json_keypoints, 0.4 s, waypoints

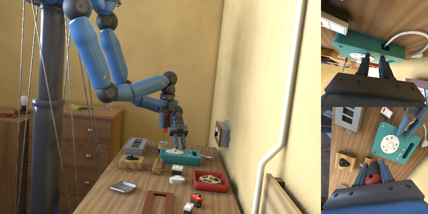R 450 52 189, 1 -1 -100, 82 57 0, 33. L 528 177 60, 20 -68 -70, 96 28 0, 29. Base. Camera 576 -1520 489, -10 99 -14, 99 11 9
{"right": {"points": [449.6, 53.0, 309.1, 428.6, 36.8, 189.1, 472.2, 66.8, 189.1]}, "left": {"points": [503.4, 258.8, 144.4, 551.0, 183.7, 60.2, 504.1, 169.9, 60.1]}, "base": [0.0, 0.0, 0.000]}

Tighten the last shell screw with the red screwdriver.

{"right": {"points": [448.5, 52.9, 308.7, 449.7, 42.4, 188.8, 450.4, 62.4, 188.7]}, "left": {"points": [503.6, 258.1, 142.2, 550.5, 183.0, 57.6, 503.4, 169.5, 57.6]}, "base": [0.0, 0.2, 0.000]}
